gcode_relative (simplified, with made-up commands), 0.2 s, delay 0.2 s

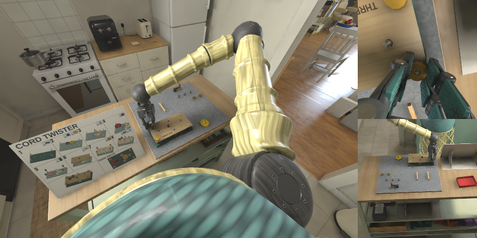R 592 -186 988, 0 0 -100, 60 80 0, 23. Base. Head -36 50. Camera 113 -47 1594, 52 -38 -76, -59 -81 0

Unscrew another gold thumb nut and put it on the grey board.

G91 G1 X0.0 Y0.0 Z0.0 A0.0 B0.0 C21.8 S0.0
